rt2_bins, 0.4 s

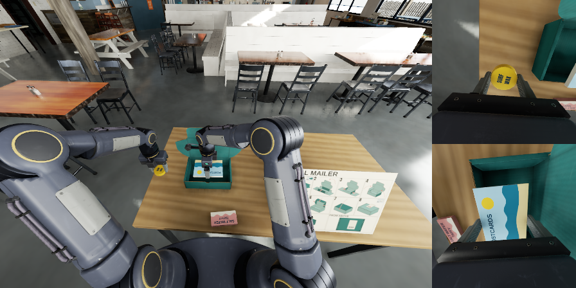R 487 42 122, 0 0 -100, 100 -1 0, 99. L 461 283 137, 0 0 -100, -1 -100 0, 56. Base. Head 0 46. Camera 54 2 744, 69 0 -72, 0 -100 0

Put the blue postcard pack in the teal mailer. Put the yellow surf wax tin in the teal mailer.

0 134 128 118 128 128 127 43 128 128 128 128 128 128 139 128 128 128 128 128
